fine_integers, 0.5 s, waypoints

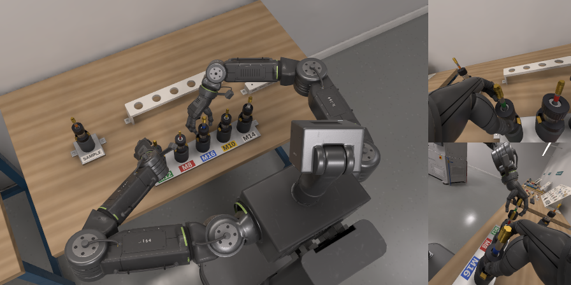R 465 50 164, -38 -2 -93, -5 100 0, 46, tips 13 10 105, 20 68 106, 5 69 105, -8 34 55, -18 33 50. L 462 231 160, 15 -40 -91, -93 -36 0, 46, tips 13 -10 104, 20 -69 105, 5 -69 105, -8 -34 55, -18 -33 50. Base. Camera -79 367 1284, 38 -26 -89, -48 -87 5
46510,4955,16394,727,-27513,187,4629,1288,995,10488,1966,6842,10553,534,6926,10476,-831,3355,5548,-1832,3304,4955,46218,23062,15972,23458,-16123,5202,4597,1260,-1008,10447,2021,-6873,10487,528,-6857,10509,-832,-3396,5527,-1801,-3290,5018,0,0,0

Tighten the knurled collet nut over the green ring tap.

46501,5022,15036,702,-27560,213,4636,1293,996,10491,1988,6915,10477,533,6921,10472,-835,3361,5495,-1809,3309,4890,46194,23136,15111,23456,-16121,5202,4606,1224,-958,10456,1998,-6936,10479,525,-6861,10505,-833,-3396,5530,-1797,-3297,4966,-21,15,4
